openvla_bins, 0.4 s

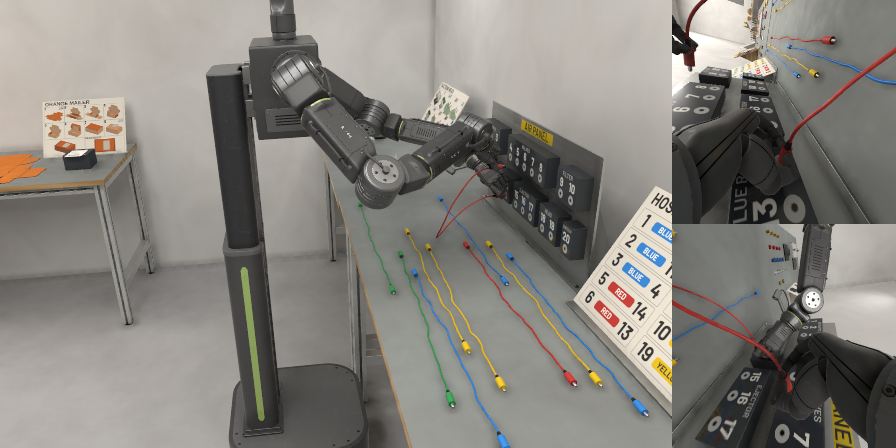R 421 -145 1522, 66 65 39, -10 -44 89, 3, tips 13 27 90, 16 48 92, 5 38 55, -9 36 48, -19 35 44. L 486 -80 1697, 62 72 30, -9 -31 95, 3, tips 16 -28 89, 15 -49 92, 5 -38 52, -9 -36 47, -18 -35 42. Base. Camera 687, -5 -92 -38

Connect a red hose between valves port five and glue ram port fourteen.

128 128 128 128 128 128 0 128 128 128 128 128 128 128 128 128 128 128 128 128 128 128 130 127 128 128 128 128 0 128 128 128 128 128 128 128 128 128 128 128 128 128 128 128 128 128 128
